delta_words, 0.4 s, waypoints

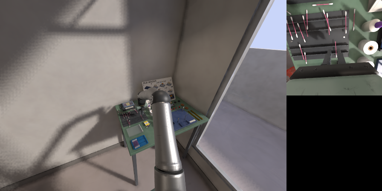R -22 657 717, -5 99 11, 91 0 41, 18. Base. Camera 718, 0 53 85, 100 0 0

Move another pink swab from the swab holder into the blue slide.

R right 9 down 4 away 99 tipaway 4 tipleft 2
